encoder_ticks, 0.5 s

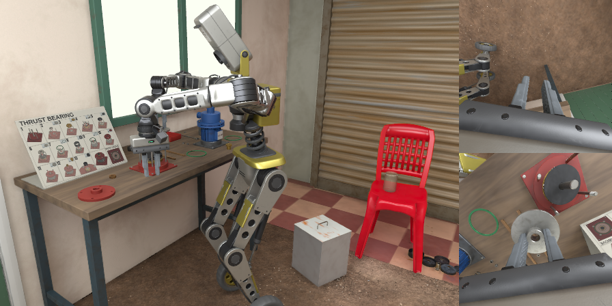R joints 95 76 -88 130 -85 94 -49, 325 -287 179, 0 0 -100, 97 23 0, 29. L joints 115 50 -122 83 -73 80 -63, 500 330 182, 0 0 -100, 100 1 0, 24. Torso joints 404. Base. Camera 709 1414 591, -38 -87 -31, -92 40 0
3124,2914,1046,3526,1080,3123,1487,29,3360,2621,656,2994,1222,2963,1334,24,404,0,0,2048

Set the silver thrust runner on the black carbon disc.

3140,2679,1015,3389,1082,3093,1568,18,3361,2622,656,2996,1222,2963,1335,24,404,0,0,2048
